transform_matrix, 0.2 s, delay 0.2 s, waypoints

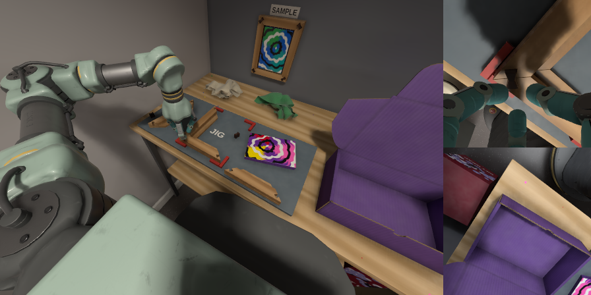R 318 -402 293, 0 0 -100, 0 100 0, 142, tips 0 -82 147, 71 41 147, -71 41 147. L 392 361 74, 3 1 -100, 91 -41 3, 20, tips 0 18 147, 15 -9 147, -16 -9 146. Base. Head 29 50. Camera 91 37 491, 56 31 -77, 48 -88 0
right matrix: -1.000 0.002 -0.001 0.318 0.002 1.000 0.001 -0.402 0.001 0.001 -1.000 0.293; gripper: 0.142; thumb: 0.000 -0.082 0.147; index: 0.071 0.041 0.147; middle: -0.071 0.041 0.147
left matrix: 0.409 0.912 0.031 0.392 0.912 -0.410 0.007 0.361 0.019 0.026 -0.999 0.074; gripper: 0.020; thumb: 0.000 0.018 0.147; index: 0.015 -0.009 0.147; middle: -0.016 -0.009 0.146
base: 0.000 0.000 0.000
head: 0.498 0.878

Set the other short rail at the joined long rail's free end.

right matrix: -1.000 0.002 0.000 0.318 0.002 1.000 0.001 -0.403 0.000 0.001 -1.000 0.293
left matrix: 0.884 0.467 0.027 0.386 0.467 -0.884 0.002 0.289 0.025 0.011 -1.000 0.084; gripper: 0.058; thumb: 0.000 0.037 0.147; index: 0.033 -0.019 0.147; middle: -0.033 -0.018 0.146
base: 0.001 0.000 -0.001
head: 0.497 0.877
